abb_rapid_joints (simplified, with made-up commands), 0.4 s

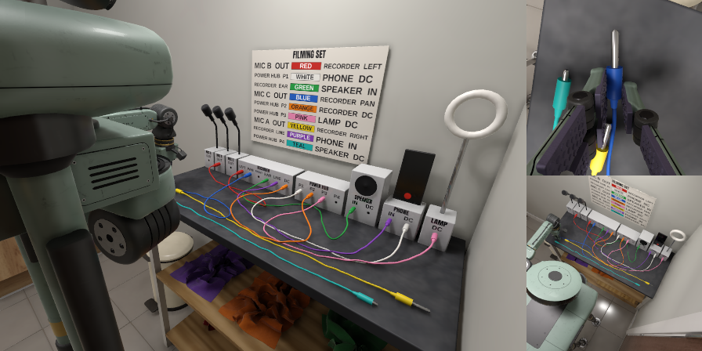R joints -108 104 83 107 -100 -94 -108, 506 395 870, -3 10 -99, 95 30 0, 13. Torso joints 584. Base. Camera 59 -414 1252, 73 58 -37, 63 -78 3
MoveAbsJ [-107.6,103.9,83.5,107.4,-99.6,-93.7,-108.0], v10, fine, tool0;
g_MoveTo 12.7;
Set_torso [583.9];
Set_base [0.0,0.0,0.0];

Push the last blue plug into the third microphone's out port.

MoveAbsJ [-106.4,107.1,80.2,105.9,-102.5,-96.5,-102.2], v100, fine, tool0;
g_MoveTo 0.2;
